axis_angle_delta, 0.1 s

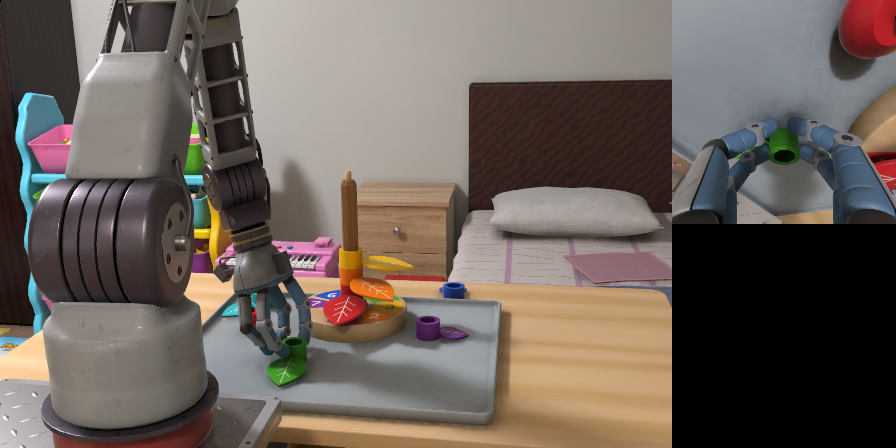R 673 -43 31, -11 -28 -95, 94 -35 0, 8, tips 18 -13 144, 18 11 143, -18 24 146, -18 -24 147. Base. Camera -424 -379 504, 94 21 -25, 21 -98 -3

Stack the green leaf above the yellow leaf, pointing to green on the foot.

position: 0.1 -0.1 2.6; rotation: 0.00 0.00 1.00 2.0; gripper: 0.7; thumb: 0.0 0.0 0.0; index: 0.0 -0.1 0.0; middle: 0.0 -1.4 -0.4; ring: 0.0 1.5 -0.4
